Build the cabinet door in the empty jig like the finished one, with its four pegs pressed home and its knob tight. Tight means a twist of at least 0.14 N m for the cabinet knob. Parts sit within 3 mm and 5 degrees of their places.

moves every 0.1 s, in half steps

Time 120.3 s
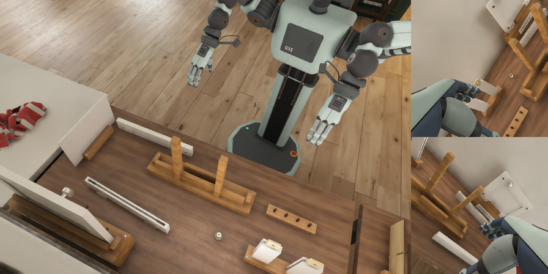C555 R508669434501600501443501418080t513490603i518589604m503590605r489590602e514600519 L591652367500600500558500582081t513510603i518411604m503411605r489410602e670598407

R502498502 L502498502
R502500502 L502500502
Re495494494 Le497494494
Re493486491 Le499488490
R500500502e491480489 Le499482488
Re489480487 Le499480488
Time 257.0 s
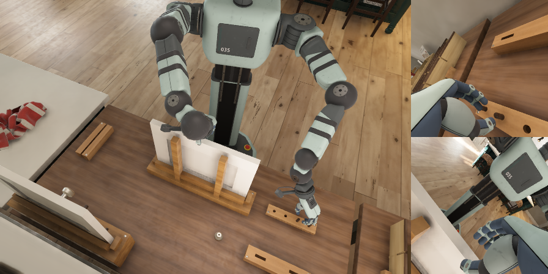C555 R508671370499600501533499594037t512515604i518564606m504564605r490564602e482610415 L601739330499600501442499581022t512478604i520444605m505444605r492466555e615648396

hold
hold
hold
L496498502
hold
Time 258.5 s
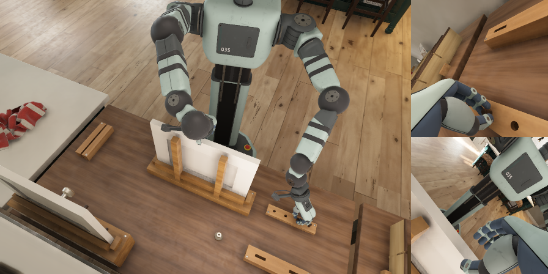C555 R508671370499600501533499594037t512515604i518564606m504564605r490564602e482610415 L600746331499600500441499581005t513472604i520454606m505454605r492466555e612653396

Lt500499500i500501500m500501500
Lt501494498i499502498m500502498r500500499
Lt501490497i498503498m500504498r500500497
Lt501492497m500503498
Li499504499m499505498
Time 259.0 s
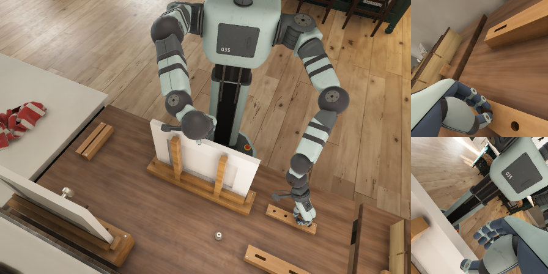C555 R508671370499600501533499594037t512515604i518564606m504564605r490564602e482610415 L600747331499600500441499581003t513470604i519454605m506454605r492466553e612653396

Lt500494498r500500498
Lr500500498
Lm500504498r500500498
hold
L496496504r500500498
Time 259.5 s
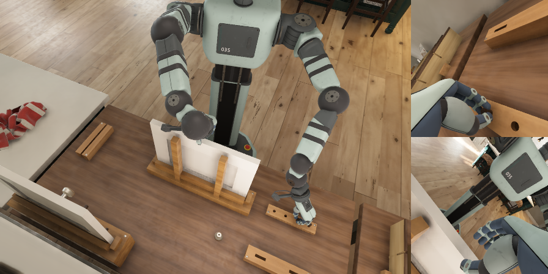C555 R508671370499600501533499594037t512515604i518564606m504564605r490564602e482610415 L600747331499600500441499581002t513470603i520455605m505455605r492466550e612653396

hold
hold
L496496504t500492498i499505498m500505498r500499498
hold
L496494502t500491497i499506497m500506497
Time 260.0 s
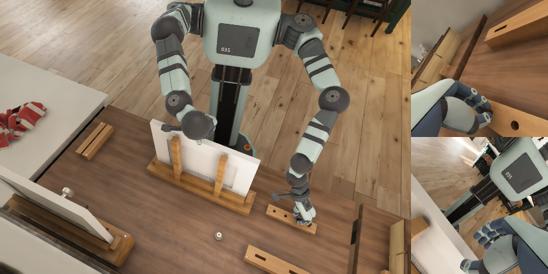C555 R508671370499600501533499594037t512515604i518564606m504564605r490564602e482610415 L600746331499600500441499581002t513469604i520455605m505454605r492465547e612652396

L496480502t500491497r500499499
L496466504500500502500t500490497i498506498m500508497
L497464506495494513500e533486508
L499470508491486525500
L495476513484478540500
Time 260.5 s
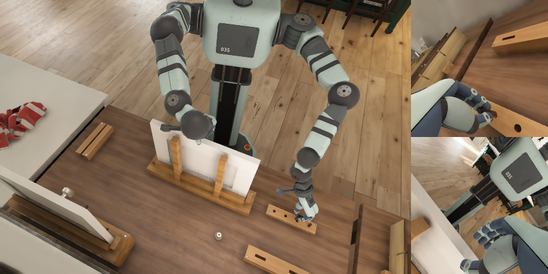C555 R508671370499600501533499594037t512515604i518564606m504564605r490564602e482610415 L599739332486599495436495577001t513469604i520456605m506455606r492464547e619649398

L488478517481474550500
L479484527482472556500
L470490534482470558500
L462496540483470560500
L457502547485470560500
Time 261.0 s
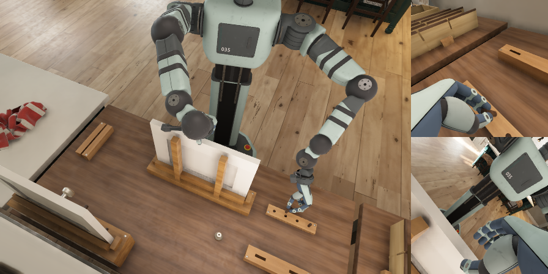C555 R508671370499600501533499594037t512515604i518564606m504564605r490564602e482610415 L590736338443577471427469560001t513469604i520456605m506455606r492464547e637650408

L454506555487470560500
L449510562489470560500
L443510569491468559500
L438506571495468559500e511546531
L430502574496466559500
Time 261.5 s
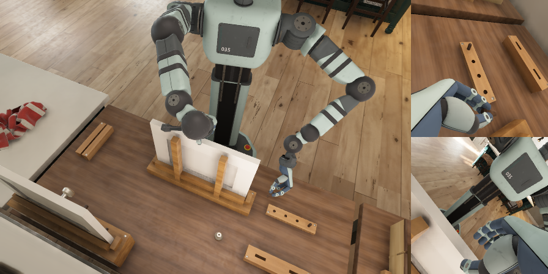C555 R508671370499600501533499594037t512515604i518564606m504564605r490564602e482610415 L575737355424537446438434543001t513469604i520456605m506455606r492464547e645660418

L424500575496462557500
L421498569498460555500
L424496559500460552500
L426496542500458550500t501490496i499505498m499507495
L433496530500456550500e426582506
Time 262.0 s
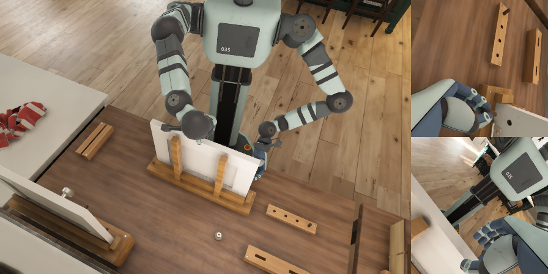C555 R508671370499600501533499594037t512515604i518564606m504564605r490564602e482610414 L558736368437506423461411525001t513469604i520456605m506455606r492464547e635678420

L449496512499458546500
L463498494500462538500
L475498479500476522500
L483496474499492508500
L492496481
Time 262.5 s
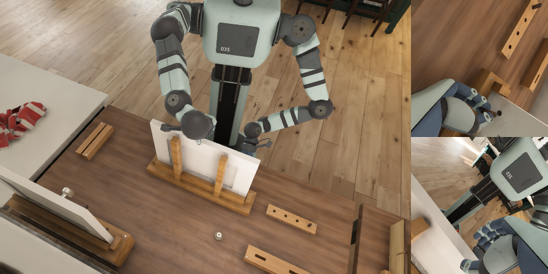C555 R508671370499600501533499594037t512515604i518564606m504564605r490564602e482610414 L549735366460492409481403517001t513469603i520456605m505455605r492464547e622688421

L497498494
hold
hold
L500500498502500498500
L499502492504500498500
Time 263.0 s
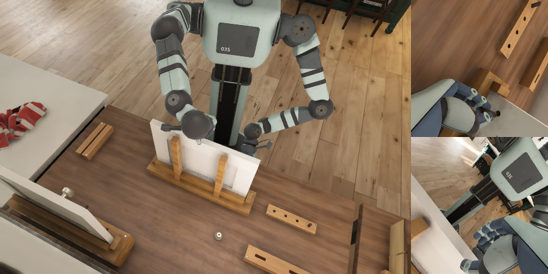C555 R508671370499600501533499594037t512515604i518564606m504564605r490564602e482610414 L549735364459493409481403516001t514469603i520456605m505455605r492464547e622688420

L499502490504500498500t500489497i498506498m499505498
L497500490504502498500
L497498490
L495496492504502500500t500492497
L493496493508502497500t500494498i499505498m500505498
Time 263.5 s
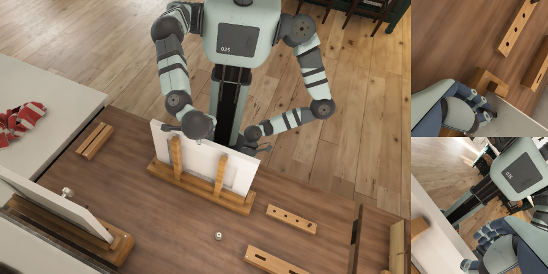C555 R508671370499600501533499594037t512515604i518564606m504564605r490564602e482610414 L549735361458497409479403513001t513469604i520455606m505455605r492464547e623687419

L493494489509502495500
L492494487510502497500t500493498
L493496489m500503498
L496498496504500498500
hold
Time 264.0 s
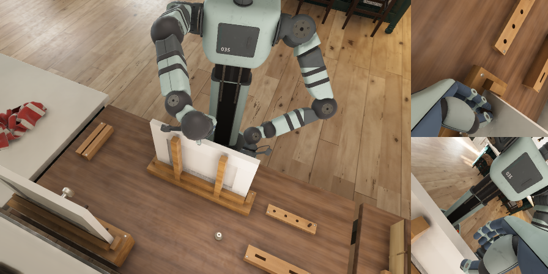C555 R508671370499600501533499594037t512515604i518564606m504564605r490564602e482610414 L547735358457504410477403507001t513469604i520456605m505456605r492464547e624686419

hold
hold
hold
hold
hold
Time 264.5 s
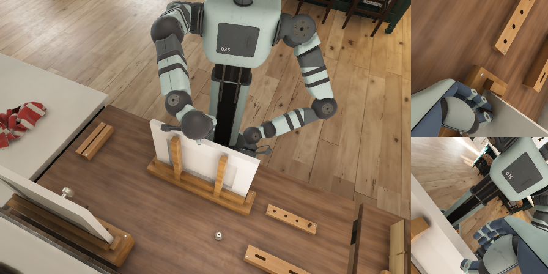C555 R508671370499600501533499594037t512515604i518564606m504564605r490564602e482610414 L547735358457504410477403507001t513469604i520456605m505455605r492464547e624686419

L500500502
hold
hold
hold
hold
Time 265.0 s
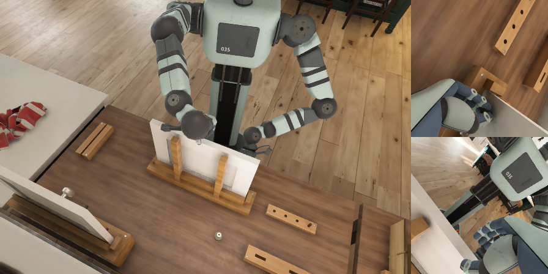C555 R508671370499600501533499594037t512515604i518564606m504564605r490564602e482610414 L547735358457504410477403507001t513469604i520456605m505456605r492464547e624686419

Lt500495498i499503499m500503499
Lt500498500i500501500m500501500
Lt500501500i500499500m500499500
hold
Lt500501500i500499500m500499500
L498498502498500500500i500499500m500498500
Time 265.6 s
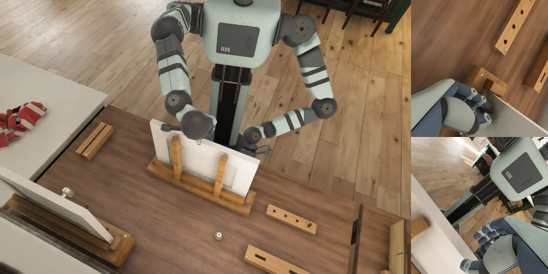C555 R508671370499600501533499594037t512515604i518564606m504564605r490564602e482610414 L547735358457504410477403507004t513471604i520454606m505454605r492464547e624686419

Lt500503500i500497500m500496500
L500498504t500507500i500490500m500490500r500501502
L506498519t500507500i500490500m500491500r500501504
L514498535500502498500t500504500i500493500r500501504
L521498540497508492500m501498500r500501505
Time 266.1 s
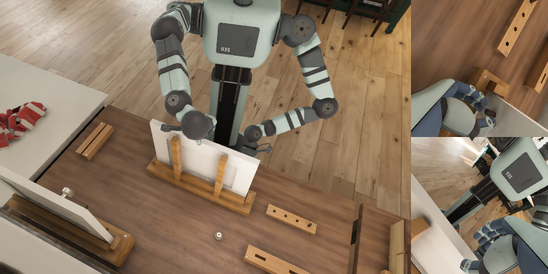C555 R508671370499600501533499594037t512515604i518564606m504564605r490564602e482610414 L549735361457504410476403508021t513478604i520444606m505444605r492465550e625685419

L522498536494518483500r500501505
L530496521490532469500
L539494504489544457500
L549494488487548453500
L554494476487550451500
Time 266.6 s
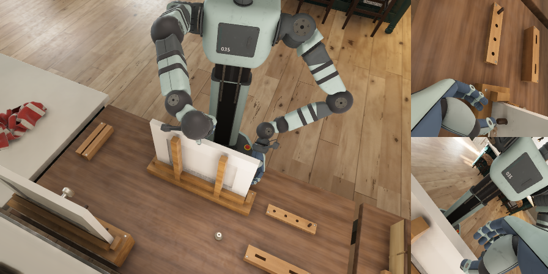C555 R508671370499600501533499594037t512515604i518564606m504564605r490564602e482610414 L557735365434512426454415527022t513478604i520444606m506444605r492466555e636675419

L559494465487550451500e549442505
L562492457487550451500e541444506
L563492451487550453500e532444502
L565492449489552453500e524448499
L565492449489552453500
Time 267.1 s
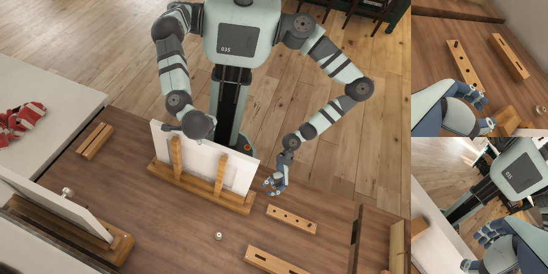C555 R508671370499600501533499594037t512515604i518564606m504564605r490564602e482610415 L573734354418539459443445561022t513478604i520444606m506444605r492466555e646660420

L565490449487550453500
L563490449487550453500
L563490451487550451500
L561488451487552451500
L557488453487552453500
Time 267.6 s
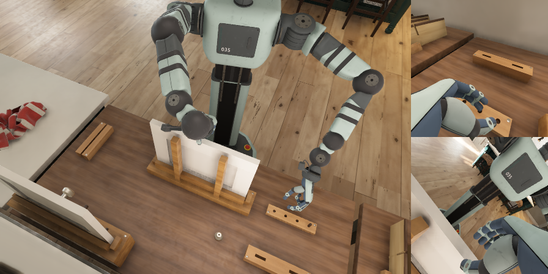C555 R508671370499600501533499594037t512515604i518564606m504564605r490564602e482610415 L591733341429570489462476590022t513478604i520444606m506444605r492466555e646651417

L556488458487552453500
L552490460487552453500
L546490463487552453500
L541494467485550453500
L535498472485550453500
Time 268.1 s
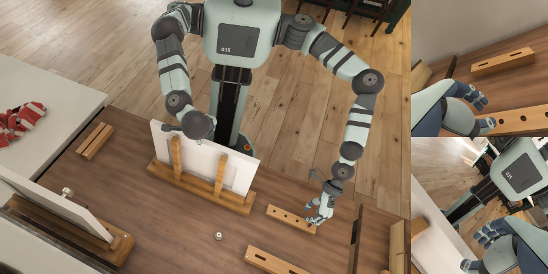C555 R508671370499600501533499594037t512515604i518564606m504564605r490564602e482610415 L606732330463593504503497600022t513478604i520444606m506444605r492466555e640645410

L528504479485552453500
L517512486487550457500
L507518493488542463500e470510481
L500526498491524477500
L498532504497510490500
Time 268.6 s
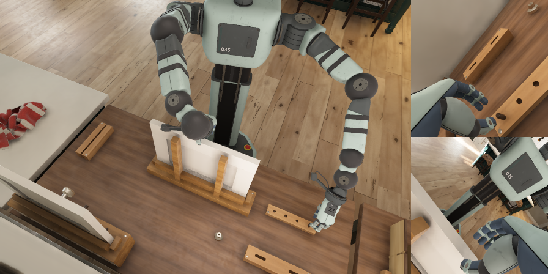C555 R508671370499600501533499594037t512515604i518564606m504564605r490564602e482610415 L611737326498600500541501591022t513478604i520444606m506444605r492466555e632646404

L498520504
L498506502
hold
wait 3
L498496504
hold
